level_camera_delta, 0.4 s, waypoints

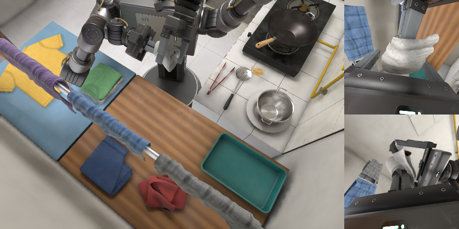R -34 532 432, 80 -17 -58, 47 -41 78, 4. L -11 540 409, -32 70 -64, 51 70 50, 110. Base. Camera 1751, -1 93 38, 100 1 0

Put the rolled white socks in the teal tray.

R500500500500500500496 L499502498500500500500 B500500500
